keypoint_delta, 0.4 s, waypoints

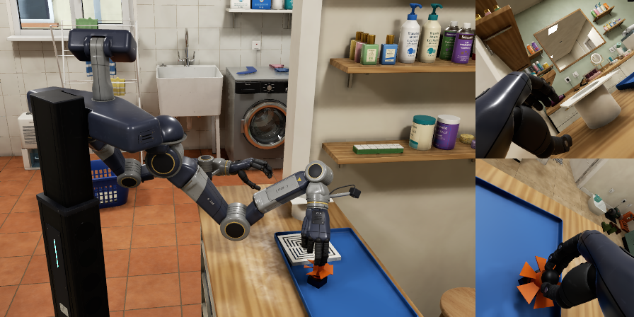R 243 726 1101, 1 100 0, -14 0 -99, 16, tips 16 28 125, 24 59 125, 6 60 125, -10 43 56, -22 41 51. L 110 721 1606, 78 58 -23, -55 82 16, 54, tips 15 -13 124, 21 -81 125, 4 -81 125, -12 -82 122, -27 -84 109. Base. Camera 815, 1 37 93, 100 -2 0

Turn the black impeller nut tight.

R500501502503500483495500516t501520494i498492497m499490496r500500500l500500500 L500500500498503500503496499t500500500i500501500m500499500r500500500l500499500 B500500500
